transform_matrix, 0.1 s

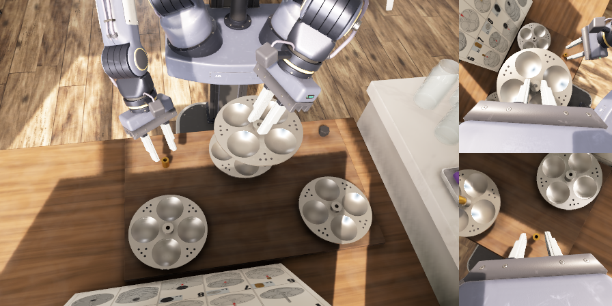R 479 -233 71, 34 24 -91, 59 -81 0, 38. L 554 -39 253, 18 -38 -91, -91 -42 -1, 22. Base. Camera 959 -162 754, -56 10 -82, 10 99 6
right matrix: 0.734 0.586 0.343 0.479 0.533 -0.810 0.245 -0.233 0.421 0.003 -0.907 0.071; gripper: 0.038
left matrix: 0.376 -0.909 0.179 0.554 -0.828 -0.417 -0.376 -0.039 0.417 -0.007 -0.909 0.253; gripper: 0.022
base: 0.000 0.000 0.000

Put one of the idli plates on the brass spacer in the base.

right matrix: 0.733 0.586 0.346 0.480 0.533 -0.811 0.243 -0.233 0.422 0.006 -0.906 0.068
left matrix: 0.391 -0.902 0.185 0.504 -0.821 -0.432 -0.372 -0.039 0.416 -0.007 -0.909 0.231; gripper: 0.014
